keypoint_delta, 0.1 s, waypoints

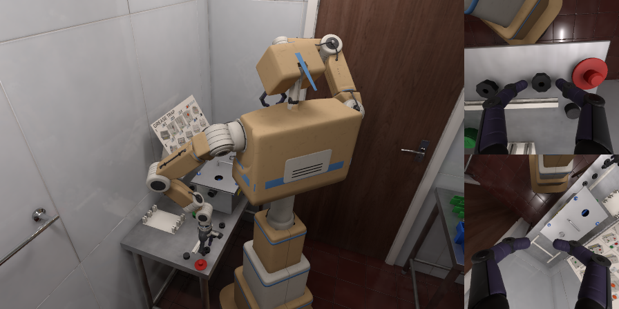R 198 595 1327, 0 100 0, -95 0 -30, 33, tips 0 -25 130, 0 24 130. L -118 1147 927, 0 100 0, -38 0 -92, 46, tips 0 31 146, 0 -31 146. Base. Camera 1173, 0 55 84, 100 0 0

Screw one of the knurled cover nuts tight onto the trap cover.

R499500500497499498506500500t500501500i500500500 L500505500503499503498499495i500501500 B499500500
